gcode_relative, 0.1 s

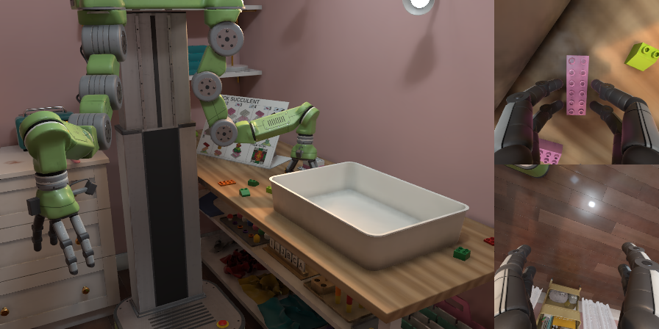R 588 -436 158, 0 0 -100, 94 35 0, 126, tips 18 -74 147, 18 74 147, -18 74 147, -18 -74 147. L 199 443 29, 7 -10 -99, -78 -63 1, 40, tips 19 28 147, 18 -28 147, -18 -28 147, -18 29 147. Base. Camera 1541 -514 627, -84 45 -30, 48 88 -1

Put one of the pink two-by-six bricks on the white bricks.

T2 G91 G1 X-0.1 Y-0.1 Z-1.9 A0.0 B0.0 C0.0 S31.4
T2 M100 (thumb) 0.0 -1.9 0.0
T2 M100 (index) 0.0 1.8 0.0
T2 M100 (middle) 0.0 1.8 0.0
T2 M100 (ring) 0.0 -1.8 0.0
